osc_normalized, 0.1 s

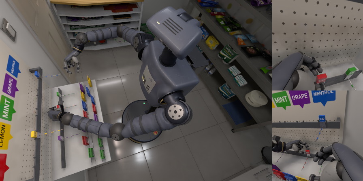R 525 -285 239, 1 71 -71, 100 -2 0, 30, tips 15 24 124, 24 69 125, 6 69 125, -10 40 66, -22 39 60. L 700 -125 77, 0 -71 -71, -100 2 -2, 22, tips 15 -28 124, 24 -65 125, 7 -64 125, -10 -40 66, -22 -39 59. Base. Camera 346 311 948, -23 -42 -88, -94 31 9

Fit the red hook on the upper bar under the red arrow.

[0.000, -0.002, -0.002, 0.000, 0.000, 0.000, 0.36, 0.000, 0.000, 0.000, 0.000, 0.000, 0.000, 0.000, 0.000, 0.000, 0.000, 0.000, 0.000, 0.000, 0.000, 0.000, -0.005, -0.005, -0.011, 0.000, 0.000, 0.000, 0.72, 0.000, -0.006, 0.000, 0.000, 0.007, 0.000, 0.000, 0.007, 0.000, 0.000, 0.000, 0.000, 0.000, 0.000, 0.000, 0.000, 0.000, 0.000]
